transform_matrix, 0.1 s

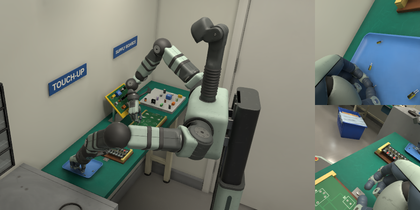R 374 -265 59, -40 1 -92, 5 100 -1, 4, tips 14 27 91, 15 51 91, 5 36 62, -8 34 55. L 559 126 2, -1 0 -100, -83 55 1, 0, tips 14 -32 90, 16 -44 92, 6 -36 60, -8 -34 54. Base. Camera 89 1257 1049, 11 -86 -49, -98 -18 8
right matrix: -0.914 0.050 -0.402 0.374 0.050 0.999 0.012 -0.265 0.402 -0.009 -0.915 0.059; gripper: 0.004; thumb: 0.014 0.027 0.091; index: 0.015 0.051 0.091; middle: 0.005 0.036 0.062; ring: -0.008 0.034 0.055
left matrix: -0.553 -0.833 -0.009 0.559 -0.833 0.553 -0.002 0.126 0.007 0.006 -1.000 0.002; gripper: 0.000; thumb: 0.014 -0.032 0.090; index: 0.016 -0.044 0.092; middle: 0.006 -0.036 0.060; ring: -0.008 -0.034 0.054
base: 0.000 0.000 0.000

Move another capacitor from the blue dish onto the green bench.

right matrix: -0.914 0.050 -0.402 0.374 0.050 0.999 0.013 -0.265 0.402 -0.008 -0.915 0.059
left matrix: -0.553 -0.833 -0.009 0.559 -0.833 0.553 -0.002 0.126 0.007 0.006 -1.000 0.003; thumb: 0.015 -0.035 0.089; index: 0.016 -0.041 0.091; middle: 0.006 -0.036 0.058; ring: -0.008 -0.034 0.052
